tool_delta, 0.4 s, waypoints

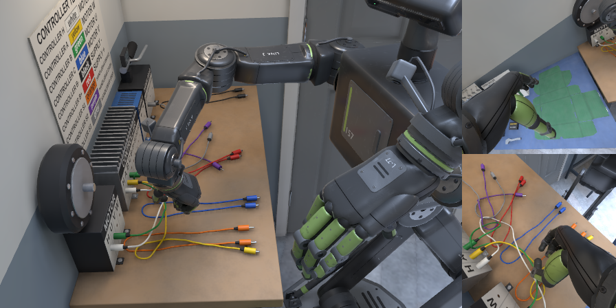R -158 687 686, -48 86 18, 82 37 43, 7, tips 17 31 106, 18 63 108, 6 44 74, -10 40 66, -21 39 58. L 128 403 330, 0 100 0, 96 0 26, 96, tips 15 12 123, 21 -106 124, 4 -106 125, -13 -107 122, -28 -104 102. Base. Camera 1634, -1 63 78, 100 2 0

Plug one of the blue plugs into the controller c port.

R507543485466521550499t500500500i500500500m500500500r500500499l500500500 L500500500500500500500t500500500 B500500500
